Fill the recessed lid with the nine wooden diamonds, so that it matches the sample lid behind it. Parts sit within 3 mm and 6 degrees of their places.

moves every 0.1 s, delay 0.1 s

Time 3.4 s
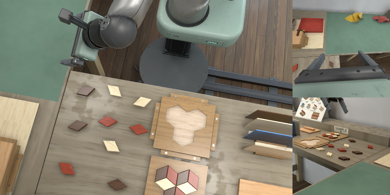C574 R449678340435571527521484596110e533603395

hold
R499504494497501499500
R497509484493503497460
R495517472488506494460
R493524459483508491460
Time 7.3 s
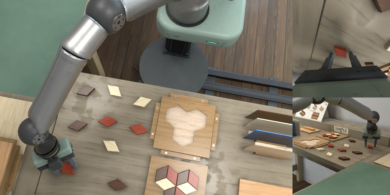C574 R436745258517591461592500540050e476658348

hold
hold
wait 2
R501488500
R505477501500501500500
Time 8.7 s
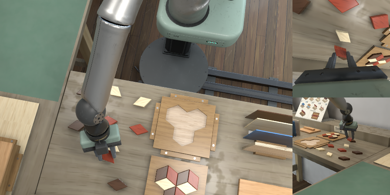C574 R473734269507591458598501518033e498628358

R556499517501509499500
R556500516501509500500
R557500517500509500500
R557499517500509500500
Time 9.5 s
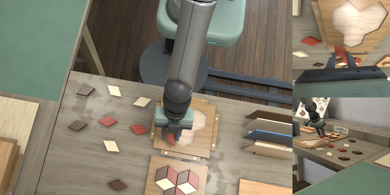C574 R523734283496591458600500490033e534612365

R537507511500507500500
R523514507501505500500
R510513503
R504506501500501499500
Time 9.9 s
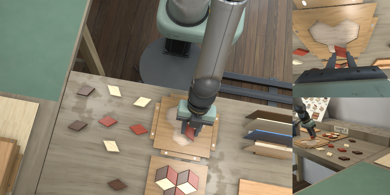C574 R537738287492591459598501481033e548612366

hold
R500500500500500500500
hold
hold
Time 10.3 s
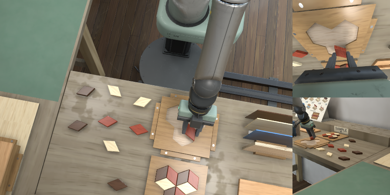C574 R537738287492591459598500481033e549612365

R499504500
R499507501
R499507501
R500506500
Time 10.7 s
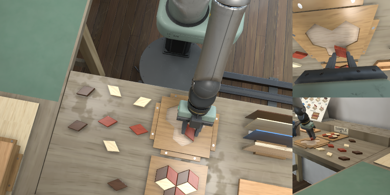C574 R537740287492591459598500481033e549613364

R500505500
R500504500
R501503500
R501503499
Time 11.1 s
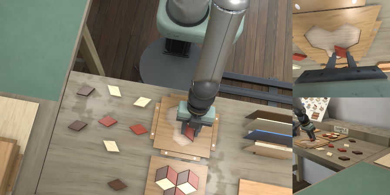C574 R537742287492591459598500481033e548614362

R501502499
R500501500
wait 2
R500501500500500500510
hold
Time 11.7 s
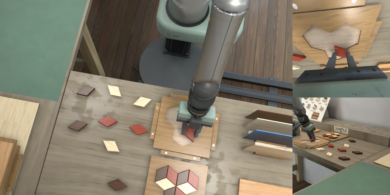C574 R537743287492591458598500481033e549614361

R500500500
hold
hold
hold
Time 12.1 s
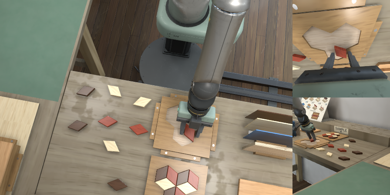C574 R537743287492591458598500481043e549614361

R498489500500501500500
R493480500500503500507
R475481502500506500500
R455488503501510500500
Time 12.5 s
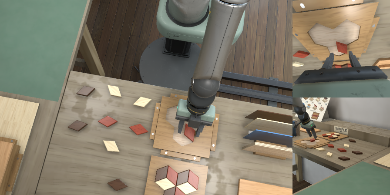C574 R535737287491591459598500478050e549612365

R443495504501512500500
R441499504500512500500
R439501503500512500500
R439501504501513500500
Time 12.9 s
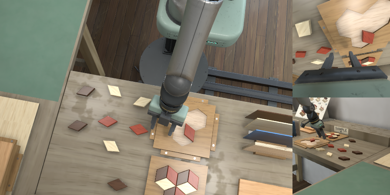C574 R510735289484591462592500461050e540611366

R440501505501513500500
R440501504500512500500
R440501504500512500500
R440501504501513500500
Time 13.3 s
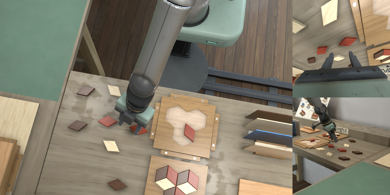C574 R483736291478591466583500444050e529614363

R440501504501513500500
R441501504500512500500
R442501505500512500500
R445502505500511500500
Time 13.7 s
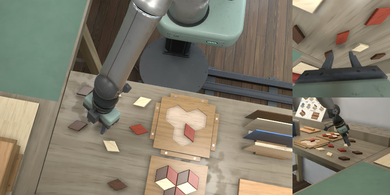C574 R457736293472592472571500429050e519618358

R459506503500509500500
R475509502500506500500
R489506500500503501500
R497502500
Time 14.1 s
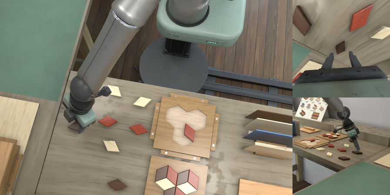C574 R441739295469592476562500421050e510624354

hold
hold
R501506500500499500500
R501511499500498500500
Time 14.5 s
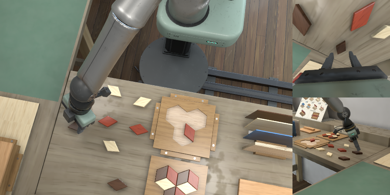C574 R441739295469592476562500421050e510625353

R500512499
R500509500
R500505500
R500503500
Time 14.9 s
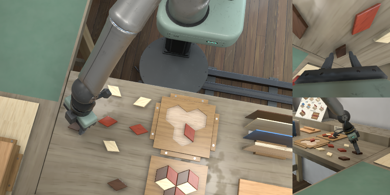C574 R441744295469592475563500422050e508627352

hold
hold
hold
R500500500500500500472
hold
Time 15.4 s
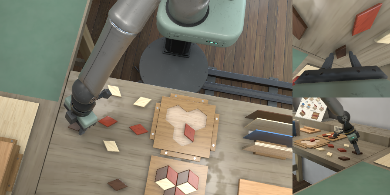C574 R441745295469592475563500422050e508627352

hold
hold
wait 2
R500490500500499500500
R504480500500498500500
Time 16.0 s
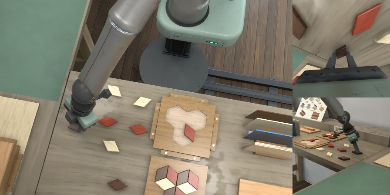C574 R441744295469592475563500423033e508627352

R519476502500495500500
R536479503500492500500
R548487504500490500500
R554496504500489500500
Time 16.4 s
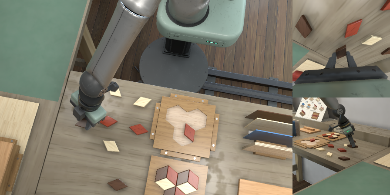C574 R452735295471592472570500429033e514620358

R556500504500489500500
R557499505500489499500
R557499505501489499500
R556500504501489500500
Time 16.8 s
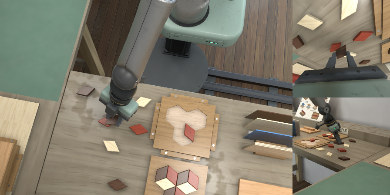C574 R477734297477592467581500441033e524613365

R557500504500489500500
R556499505500490499500
R556499505500489499500
R557500504500489500500
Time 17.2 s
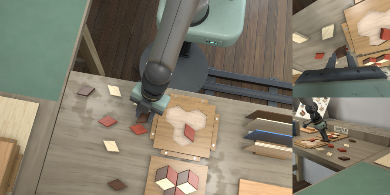C574 R502734299482592464590500455033e534609371

R557500505500489500500
R557500505500489500500
R554501505500490500500
R550503504501490500500
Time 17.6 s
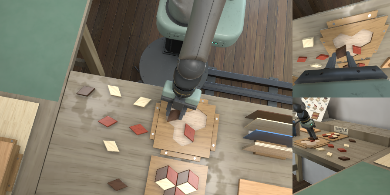C574 R527734301488592462596500471033e544607376

R535509503501492499500
R518514502500495499500
R507510501
hold
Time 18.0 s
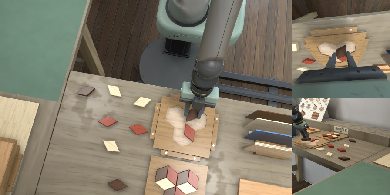C574 R540738302492592461598500481033e550608375

hold
hold
R499504500
R499508500
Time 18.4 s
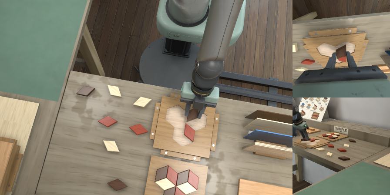C574 R540738302493592461598500481033e550608374

R500508500
R501506500
R500505500
R500504500
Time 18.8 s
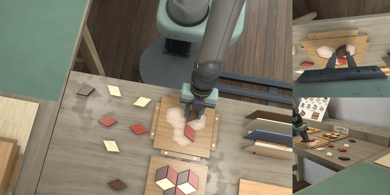C574 R540742302493592461598500481033e550610371

R500503500
R500503500
hold
hold
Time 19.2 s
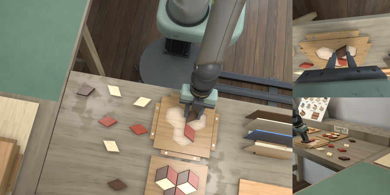C574 R540743302493592461598500481033e550610370

R500501500500500500510
hold
hold
hold
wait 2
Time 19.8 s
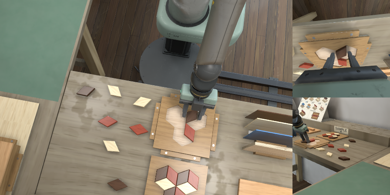C574 R540743302493592461598500481043e550610369

R498489501500501500500
R493480502500502500507
R475481506500505500500
R456488510501508500500
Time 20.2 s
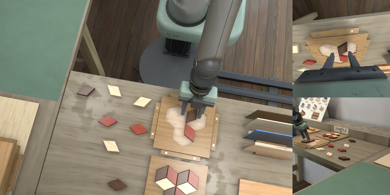C574 R537737303492592461598500479050e549608374

R445494513501509500500
R442499514500510500500
R441502514500510500500
R441502515501510500500
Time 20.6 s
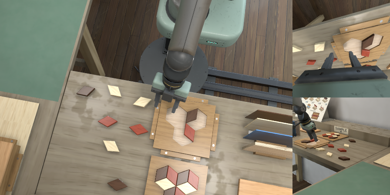C574 R514735309486592463594500465050e539607379

R441501515501510500500
R441501514500510500500
R441501514500510500500
R440501515500511500500
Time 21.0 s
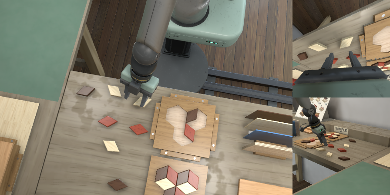C574 R488736315482592466587499451050e526607380

R441501515500510501500
R442501514500510501500
R443501514501510500500
R446502514501509500500
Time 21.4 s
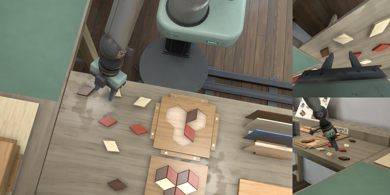C574 R462736322477592470579500438050e514610380

R460506511500507500500
R476509506500505500500
R489506502
R497502501500501501500
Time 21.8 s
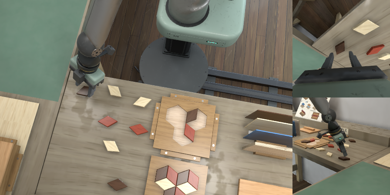C574 R447739326474593473573500431050e505614379

R500500501
hold
R500501499
R500506500500499500500
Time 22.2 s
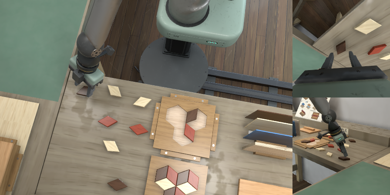C574 R447739326474593473572500431050e505614378

R500511500
R500511500
R500509500
R500506501
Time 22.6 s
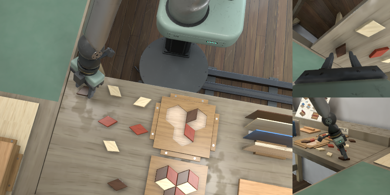C574 R447743326474593473573500432050e502615377

hold
R500501500
hold
hold
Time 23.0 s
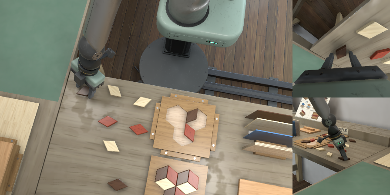C574 R447745326474593473573500432050e501616377

hold
R500500500500500500472
hold
hold
hold
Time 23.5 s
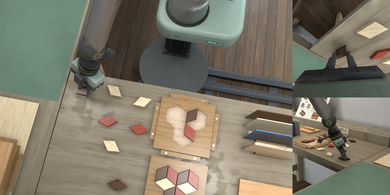C574 R447745326474593473573500432033e501616377

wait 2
R501489500500499500500
R505478499500498500500
R521476494500494500500
R538480489500491500500
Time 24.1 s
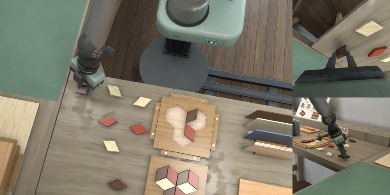C574 R447740326474593472574500433033e504614379

R551488486500489500500
R556496485500489500500
R558500485500489499500
R558499485500488499500
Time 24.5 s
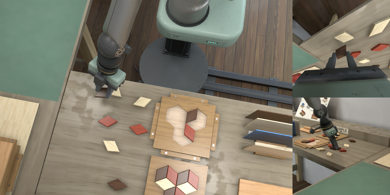C574 R468734320478592468583501445033e516609382

R558499485500488500500
R558500484500489500500
R558499484500489500500
R558499485500488499500
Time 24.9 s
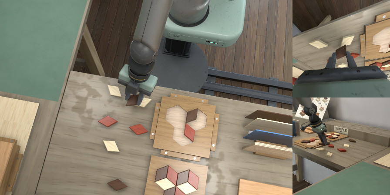C574 R493734313484592465592500460033e526607381

R557501485500489499500
R552503486500490500500
R538509490500492500500
R520514495500494500500
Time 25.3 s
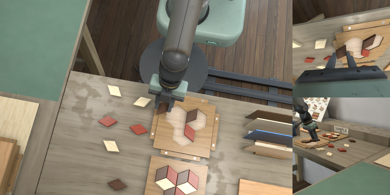C574 R518734306491593463597500476033e535606379

R507511499
R502503500
hold
hold
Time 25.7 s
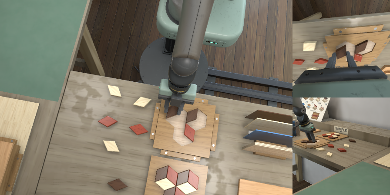C574 R523738305492593463598500481033e536608375

R500504500
R500507500
R500507500
R501506501500501499500
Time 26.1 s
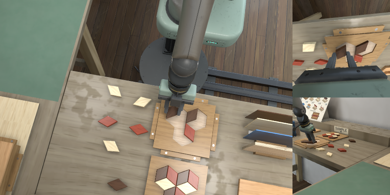C574 R523740305492593463598500481033e536608373

R501505500
R500504500500500500500
R499503500
R499503500
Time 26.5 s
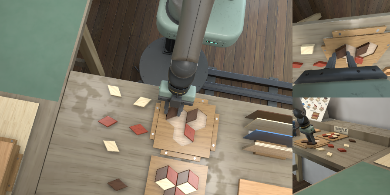C574 R523742305493593463598500480033e536609371

R500502500
hold
hold
hold
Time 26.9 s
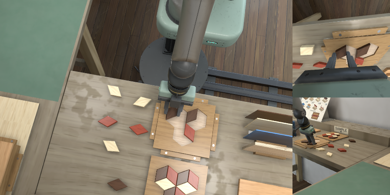C574 R523743305493593463598500480033e536610370

R500500500500500500510
hold
hold
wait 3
R498490500500502500500
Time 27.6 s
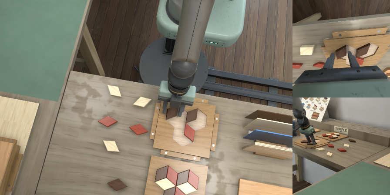C574 R523743305493593463598500480043e536610370

R493480499500505500507
R474481497500512500500
R454488493500520500500
R444496492500524500500
